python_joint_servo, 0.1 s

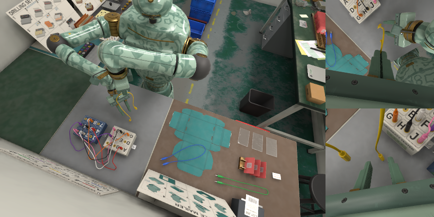R joints 106 33 -106 121 -132 55 -152, 474 -11 96, 33 49 -81, 84 -55 1, 34. L joints 131 12 -91 80 -105 124 -23, 477 24 327, 0 0 -100, -77 -64 0, 2. Torso joints 258. Base. Camera 761 273 875, -44 -11 -89, -36 93 6
right.servo_j([1.859, 0.583, -1.853, 2.116, -2.311, 0.963, -2.649])
right.gripper.move(0.034)
left.servo_j([2.294, 0.218, -1.593, 1.405, -1.830, 2.172, -0.407])
left.gripper.move(0.002)
torso.move(0.258)
base.move(0.000, 0.000, 0.000)

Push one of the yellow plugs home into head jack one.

right.servo_j([1.911, 0.436, -1.901, 2.004, -2.230, 1.072, -2.719])
left.gripper.move(0.000)
